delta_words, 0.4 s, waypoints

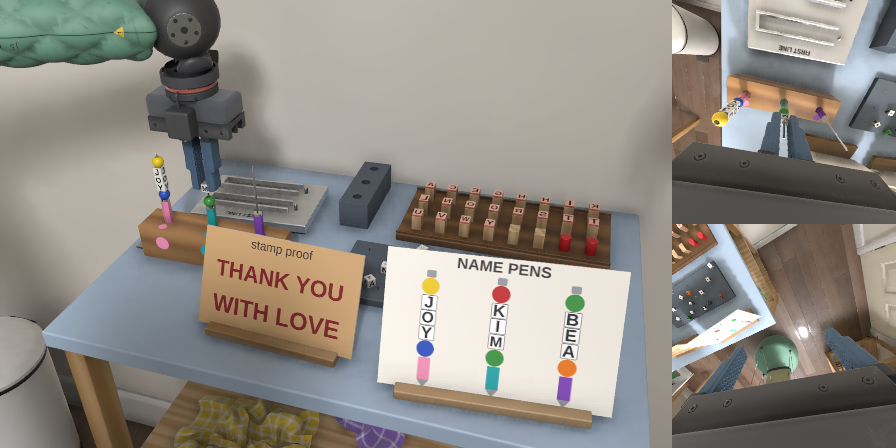R 355 225 443, 0 100 0, 85 0 -52, 110. L -185 426 785, 0 100 0, 94 0 -33, 11. Camera 553, -2 54 84, 100 3 0

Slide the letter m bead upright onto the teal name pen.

R right 0 L down 8 near 1 tipaway 0 close 11
